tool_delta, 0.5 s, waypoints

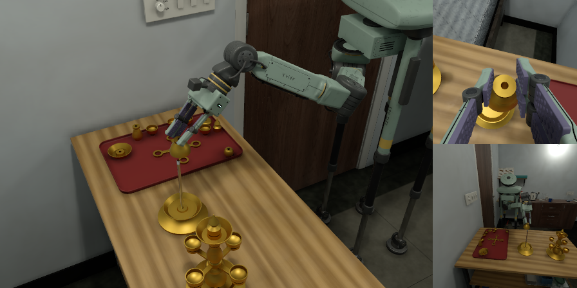R -103 635 878, -63 68 -38, -61 -12 78, 26. Base. Camera 915, -1 60 80, 100 2 0

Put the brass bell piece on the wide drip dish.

R505493511501501500488 B500500500
